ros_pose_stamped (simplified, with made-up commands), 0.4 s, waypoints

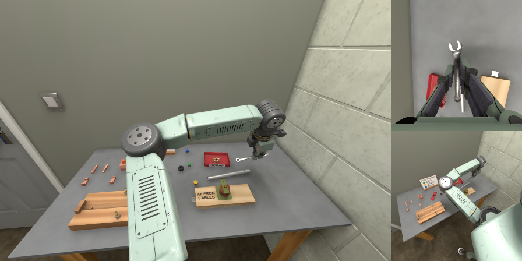R 716 -261 148, 35 -19 -92, -93 -15 -33, 11. Base. Camera 246 0 548, 86 0 -51, 0 -100 0
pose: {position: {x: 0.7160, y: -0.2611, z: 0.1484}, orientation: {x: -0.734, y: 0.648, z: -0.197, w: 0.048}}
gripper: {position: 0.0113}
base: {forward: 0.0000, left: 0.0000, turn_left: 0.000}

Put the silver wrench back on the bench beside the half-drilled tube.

pose: {position: {x: 0.7788, y: -0.3300, z: 0.1007}, orientation: {x: -0.595, y: 0.800, z: -0.065, w: 0.029}}
gripper: {position: 0.0002}
